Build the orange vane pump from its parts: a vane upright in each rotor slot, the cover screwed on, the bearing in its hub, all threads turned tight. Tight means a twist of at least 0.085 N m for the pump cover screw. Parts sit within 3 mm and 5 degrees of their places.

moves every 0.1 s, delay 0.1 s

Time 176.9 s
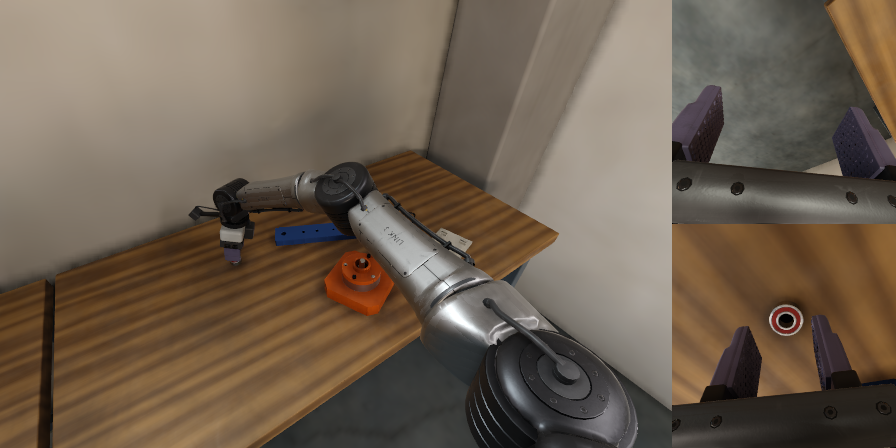C540 R427657405480598498494501600045e502585364 L406595234500600500526500597094e419561154 E425540

hold
hold
R500509500
R500518500
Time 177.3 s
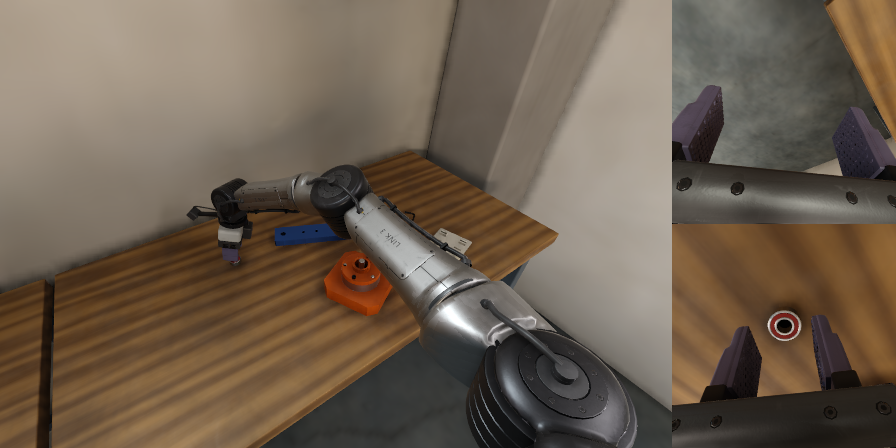C540 R427658405479598499495500600045e502586364 L406595234500600500526500597094e419561154 E425540

R501521499
R501516500
R500509500
hold
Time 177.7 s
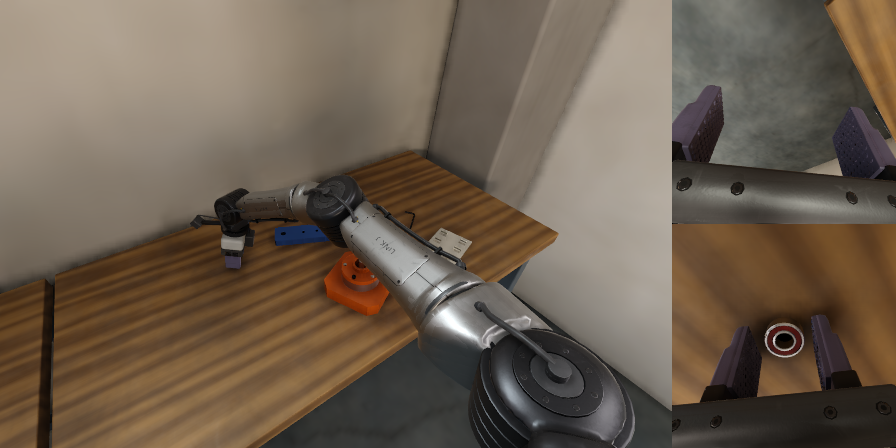C540 R427665405479598499495500600045e500590363 L406595234500600500526500597094e419561154 E425540

hold
R500500500500499500460
R500500500500499500460
R500500500500500500460
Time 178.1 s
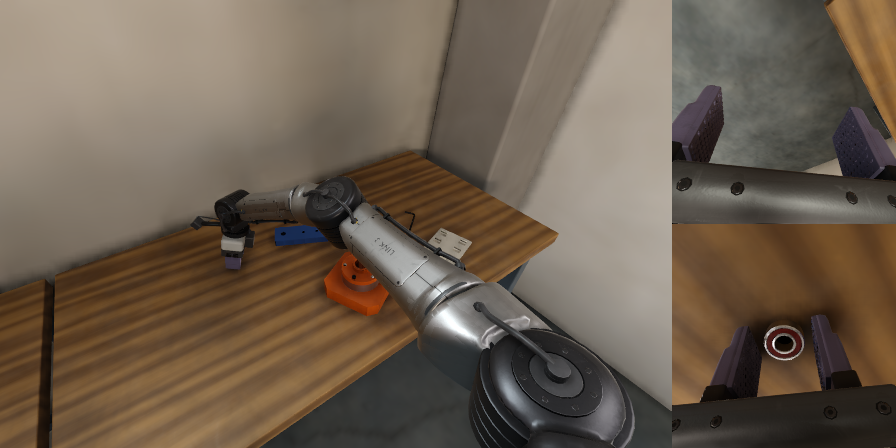C540 R427665405479598498494500600045e500590362 L406595234500600500526500597094e419561154 E425540

hold
R500500500500500500462
hold
hold
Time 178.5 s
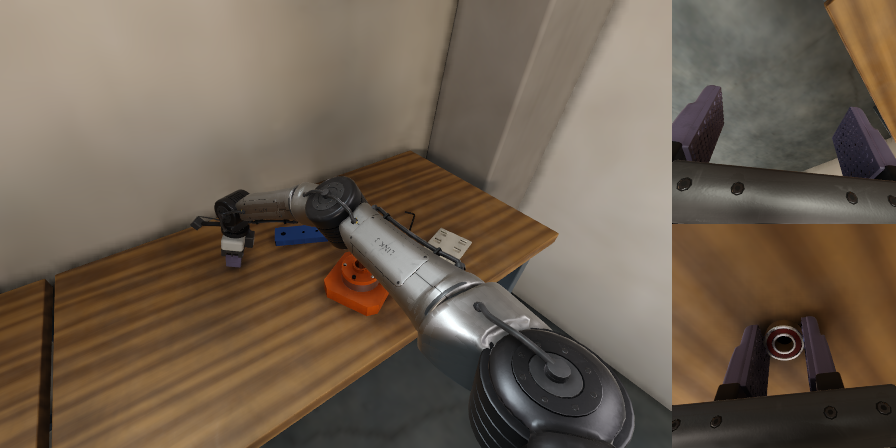C540 R427665405479598498494500600030e500590362 L406595234500600500526500597094e419561154 E425540

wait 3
R502492500
R506485499500498500500
R519480497500495500500
R534480493500491500500
R546482489500487500500
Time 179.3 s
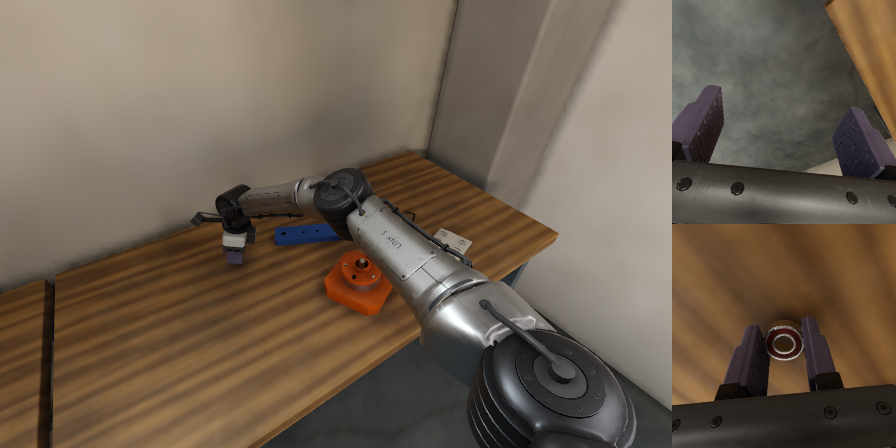C540 R432659403479598498489500599030e511584368 L406595234500600500526500597094e419561154 E425540

R551484487500485500500
R552485487499484500500
R552484487499484500500e560491508
R553484487499485500500
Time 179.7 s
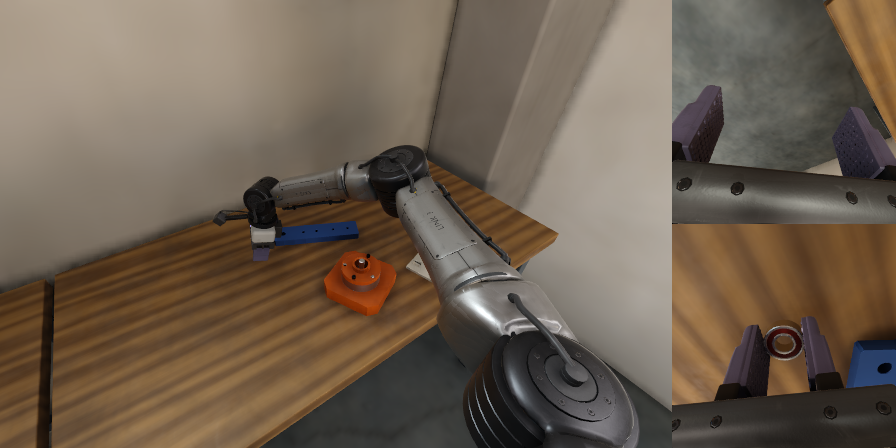C540 R452652398480598494469499595030e536579373 L406595234500600500526500597094e419561154 E425540

R553485487500485500500
R553486487500485499500
R553485487499484499500
R552484488499484499500
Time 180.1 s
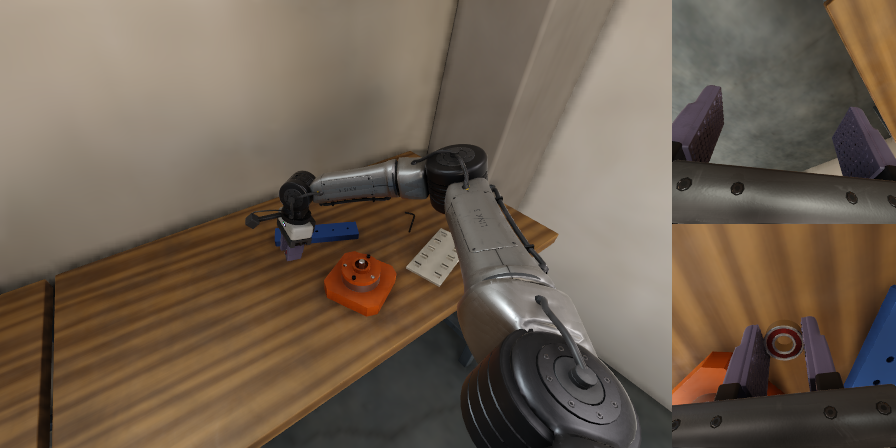C540 R474646393482598490449499586030e559580371 L406595234500600500526500597094e419561154 E425540

R553485488500484500500
R553486487500485500500e551512482
R553487487499485499500
R551489488499485499500
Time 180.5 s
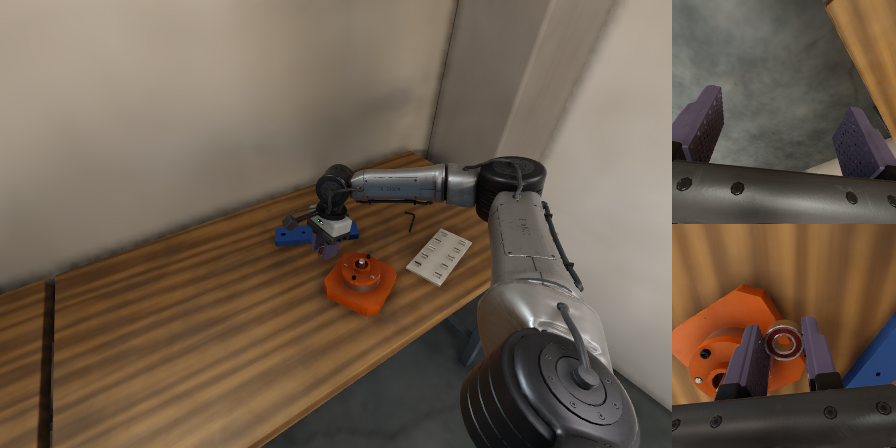C540 R495640387484598487432499573030e580584364 L406595234500600500526500597094e419561154 E425540

R547493489499486499500
R534501492500490500500
R520507496500494500500e515506490
R507507499e506503496
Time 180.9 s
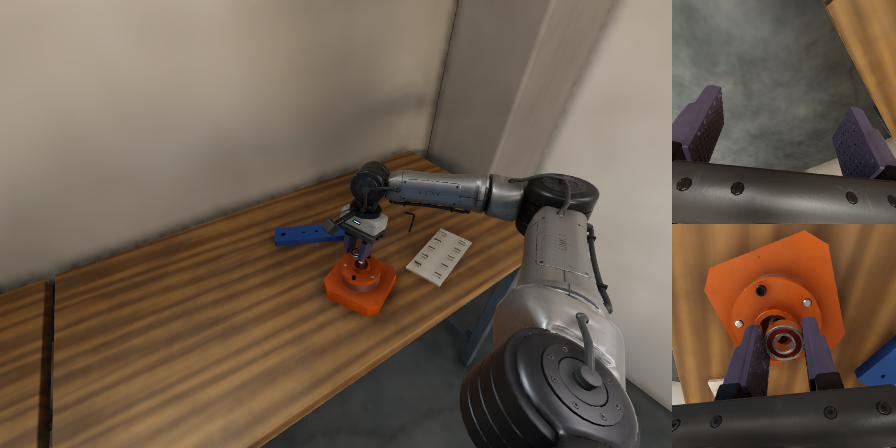C540 R511639384487598484421499561030e592586358 L406596234500600500526500597094e419561154 E425540

Re501503499
R500500500
hold
hold
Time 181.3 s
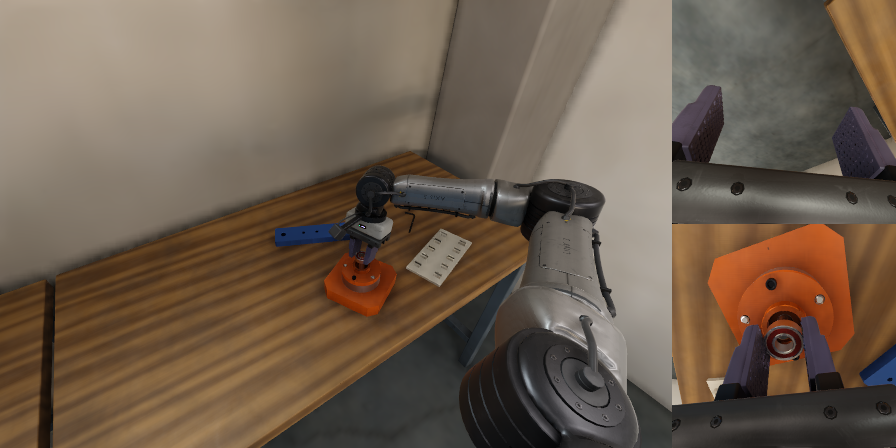C540 R513640383487598484420500560030e593587357 L406596234500600500526500597094e419561154 E425540

hold
R500502500
R500504500
R500506500
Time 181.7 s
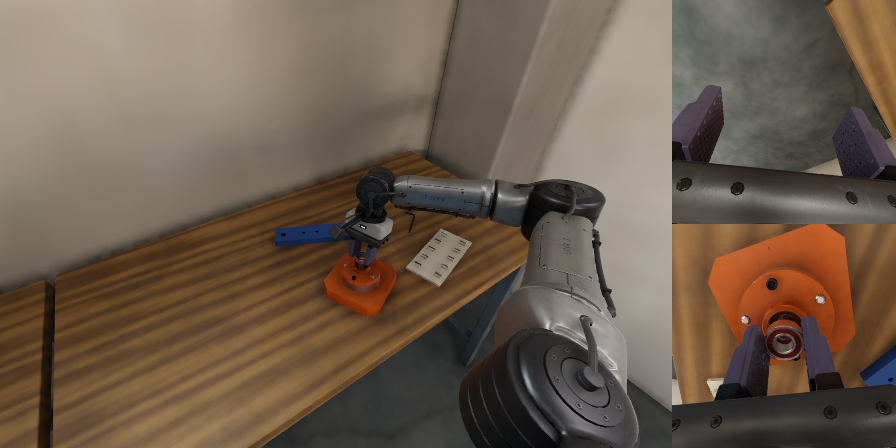C540 R513641383487598484420500560030e593587357 L406596234500600500526500597094e419561154 E425540

R500507501
R500509501
R500510500
R500507500
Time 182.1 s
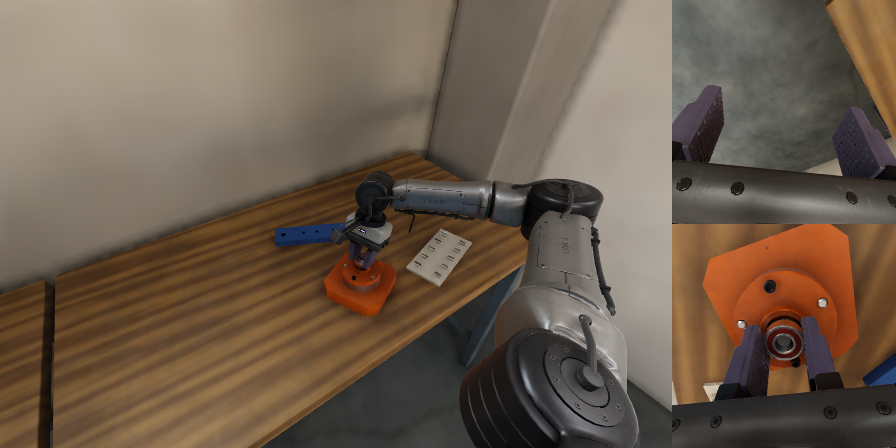C540 R513645383487598483420500560030e592587358 L406596234500600500526500597094e419561154 E425540

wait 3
R500500500500500500510
R500500500500500500506
hold
hold
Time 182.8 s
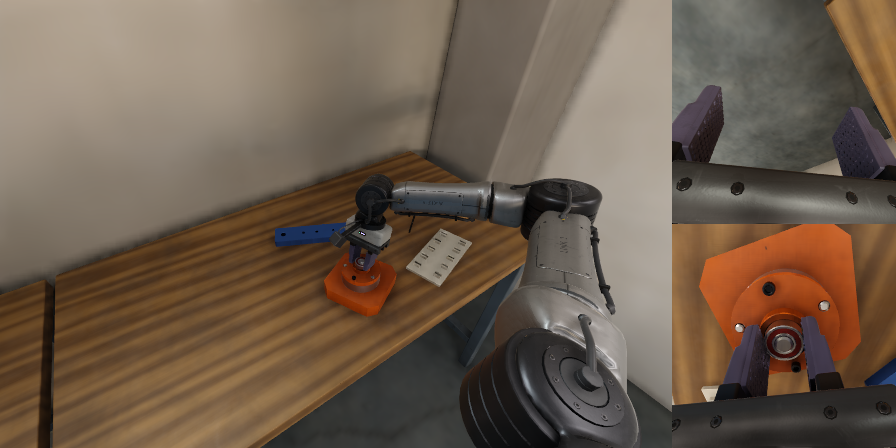C540 R513645383487598484420500560033e592587358 L406596234500600500526500597094e419561154 E425540

hold
hold
R501499501505500496500
R502498503514500490500
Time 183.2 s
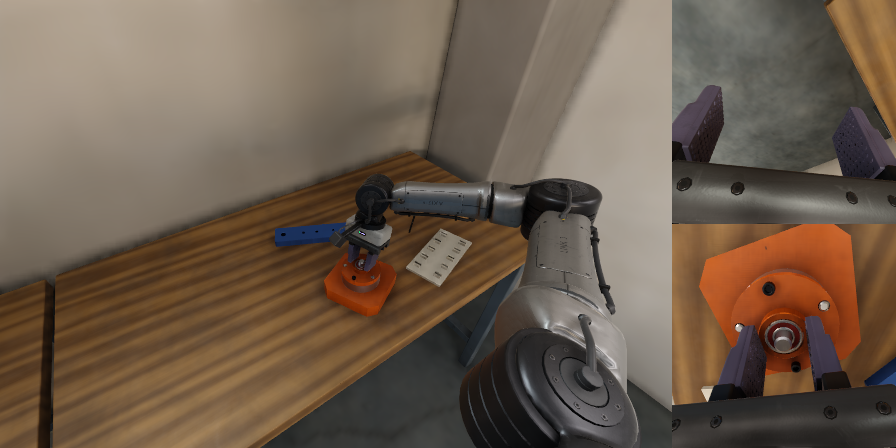C540 R513645384489598486420500560036e592586358 L406596234500600500526500597094e419561154 E425540

R501497503516500488483
R501498502509500493500
hold
R501500500
